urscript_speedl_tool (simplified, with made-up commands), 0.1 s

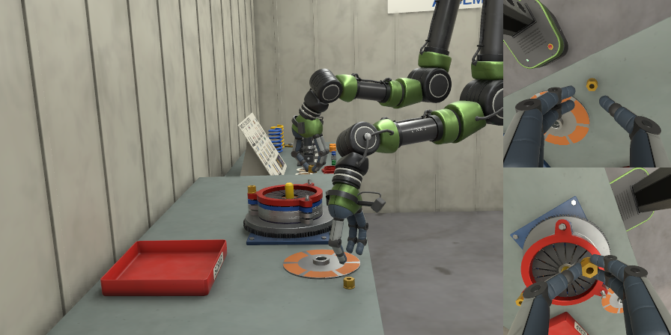R 152 346 1630, 7 100 -5, 86 -9 -50, 9, tips 0 -13 143, 12 13 146, -12 13 146. L 182 440 1179, 5 100 7, -61 9 -79, 35, tips 0 27 145, 12 -25 147, -12 -25 146. Base. Camera 519, -1 20 98, 100 6 0

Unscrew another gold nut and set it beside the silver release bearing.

right: speedl(in_tool([0.230, -0.071, -0.008, -0.04, 0.00, 0.00]), a=5)
right: rq_move(255)
right: set_thumb([0.000, 0.000, 0.000])
right: set_index([0.000, 0.000, 0.000])
right: set_middle([0.000, 0.000, 0.000])
left: speedl(in_tool([0.000, 0.000, 0.000, 0.00, 0.00, 0.00]), a=5)
left: rq_move(185)
left: set_thumb([0.000, 0.000, 0.000])
left: set_index([0.000, 0.000, 0.000])
left: set_middle([0.000, 0.000, 0.000])
set_base([0.000, 0.000, 0.00])
